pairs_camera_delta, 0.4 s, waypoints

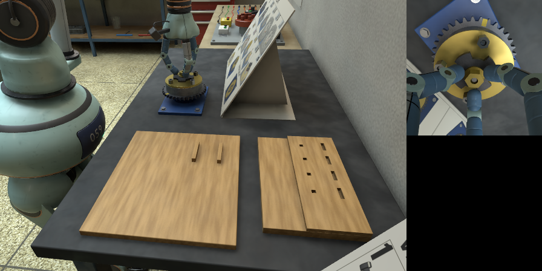R -55 -181 779, 2 82 57, -36 -52 77, 26, tips 0 -21 147, 18 10 146, -19 11 147. Base. Camera 1246, -3 -82 -57

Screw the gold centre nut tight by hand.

position x=+0 y=+0 z=+0 rotation rx=-1.1 ry=-37.7 rz=-25.8 grip=-10 thumb thumb_x=+0 thumb_y=+5 thumb_z=+0 index index_x=-4 index_y=-2 index_z=+0 middle middle_x=+5 middle_y=-3 middle_z=+0 | base forward=+0 left=+0 turn_left=+0.0
